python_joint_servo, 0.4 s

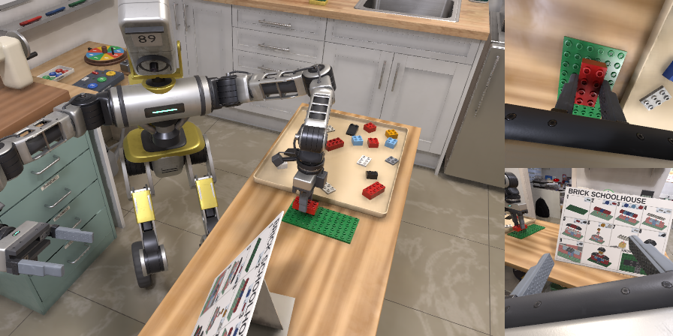R joints 94 46 -86 48 -10 66 -100, 640 -246 213, 40 91 -7, 87 -36 33, 110. L joints 119 51 -118 88 -72 86 -102, 484 309 49, 0 0 -100, -73 69 0, 31. Torso joints 230. Base. Camera 1235 -91 818, -75 25 -61, 31 95 1
right.servo_j([1.632, 0.807, -1.505, 0.832, -0.173, 1.146, -1.753])
right.gripper.move(0.110)
left.servo_j([2.072, 0.896, -2.056, 1.537, -1.264, 1.505, -1.775])
left.gripper.move(0.031)
torso.move(0.230)
base.move(0.000, 0.000, 0.000)

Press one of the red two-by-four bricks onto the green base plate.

right.servo_j([1.631, 0.807, -1.504, 0.833, -0.173, 1.146, -1.754])
left.servo_j([2.067, 0.897, -2.090, 1.552, -1.267, 1.464, -1.772])
left.gripper.move(0.021)
